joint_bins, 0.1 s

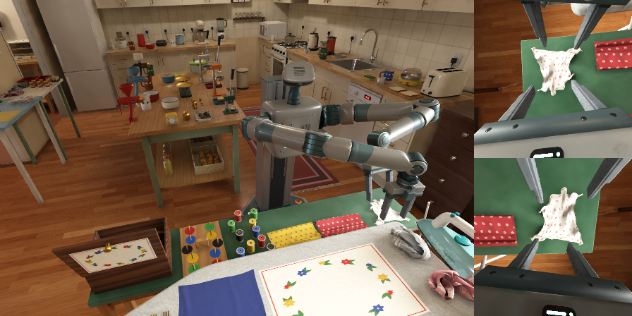R joints 104 -13 -108 51 -66 82 -108, 671 166 841, 0 1 -100, 22 98 1, 74. L joints 110 45 -106 130 79 -78 86, 554 201 843, 35 0 -94, 1 -100 0, 96. Torso joints 524. Base. Camera 1226 -654 1633, -81 23 -54, 29 96 -3

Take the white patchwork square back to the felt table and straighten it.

129 130 127 133 130 128 139 138 129 131 127 128 131 131 112 174 128 128 128 128
